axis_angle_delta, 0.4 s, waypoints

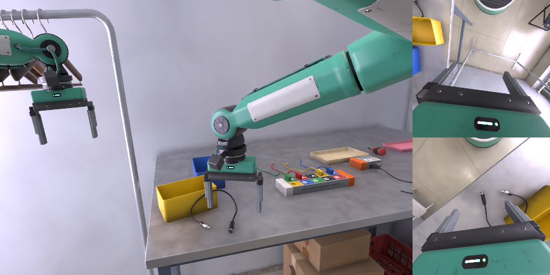R 440 -429 67, -1 1 -100, 53 85 0, 110. L 619 -51 257, 0 0 -100, 0 100 0, 110. Camera -44 -242 374, 94 -25 -25, -28 -96 -8

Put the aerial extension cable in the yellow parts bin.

right position: 0.1 0.3 -0.2; rotation: 0.90 -0.34 0.27 0.1
left position: 0.0 -0.1 0.0; rotation: -0.78 -0.52 -0.36 0.1
